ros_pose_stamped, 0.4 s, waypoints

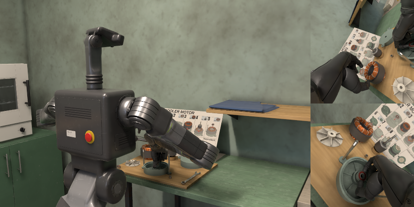R 405 -3 40, 0 0 -100, 94 34 0, 15, tips 17 25 107, 17 67 108, 6 45 63, -10 43 56, -22 42 51. L 456 184 181, 42 -4 -91, -67 66 -34, 29, tips 15 -16 124, 15 -77 125, 6 -44 74, -10 -40 66, -21 -39 60. Base. Camera -832 -853 595, 82 56 -15, 56 -83 -2
right_pose: {position: {x: 0.4049, y: -0.0030, z: 0.0397}, orientation: {x: 0.574, y: 0.819, z: -0.001, w: 0.000}}
right_gripper: {position: 0.0153}
right_thumb: {thumb_x: 0.0172, thumb_y: 0.0253, thumb_z: 0.1067}
right_index: {index_x: 0.0172, index_y: 0.0667, index_z: 0.1078}
right_middle: {middle_x: 0.0063, middle_y: 0.0446, middle_z: 0.0631}
right_ring: {ring_x: -0.0099, ring_y: 0.0431, ring_z: 0.0559}
right_little: {little_x: -0.0217, little_y: 0.0416, little_z: 0.0514}
left_pose: {position: {x: 0.4563, y: 0.1838, z: 0.1805}, orientation: {x: -0.397, y: 0.892, z: -0.105, w: 0.187}}
left_gripper: {position: 0.0292}
left_thumb: {thumb_x: 0.0149, thumb_y: -0.0162, thumb_z: 0.1242}
left_index: {index_x: 0.0149, index_y: -0.0771, index_z: 0.1253}
left_middle: {middle_x: 0.0060, middle_y: -0.0436, middle_z: 0.0743}
left_ring: {ring_x: -0.0097, ring_y: -0.0402, ring_z: 0.0661}
left_little: {little_x: -0.0208, little_y: -0.0387, little_z: 0.0598}
base: {forward: 0.0000, left: 0.0000, turn_left: 0.000}

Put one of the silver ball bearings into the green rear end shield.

right_pose: {position: {x: 0.4051, y: -0.0030, z: 0.0361}, orientation: {x: 0.573, y: 0.819, z: -0.001, w: -0.012}}
right_gripper: {position: 0.0003}
right_thumb: {thumb_x: 0.0171, thumb_y: 0.0306, thumb_z: 0.1042}
right_index: {index_x: 0.0185, index_y: 0.0584, index_z: 0.1045}
right_middle: {middle_x: 0.0063, middle_y: 0.0446, middle_z: 0.0630}
right_ring: {ring_x: -0.0101, ring_y: 0.0434, ring_z: 0.0557}
right_little: {little_x: -0.0210, little_y: 0.0407, little_z: 0.0523}
left_pose: {position: {x: 0.4564, y: 0.1840, z: 0.1804}, orientation: {x: -0.397, y: 0.892, z: -0.105, w: 0.187}}
left_gripper: {position: 0.0296}
left_thumb: {thumb_x: 0.0147, thumb_y: -0.0160, thumb_z: 0.1243}
left_index: {index_x: 0.0147, index_y: -0.0769, index_z: 0.1254}
left_middle: {middle_x: 0.0060, middle_y: -0.0437, middle_z: 0.0746}
left_ring: {ring_x: -0.0097, ring_y: -0.0402, ring_z: 0.0662}
left_little: {little_x: -0.0213, little_y: -0.0386, little_z: 0.0596}
base: {forward: 0.0000, left: 0.0001, turn_left: 0.000}
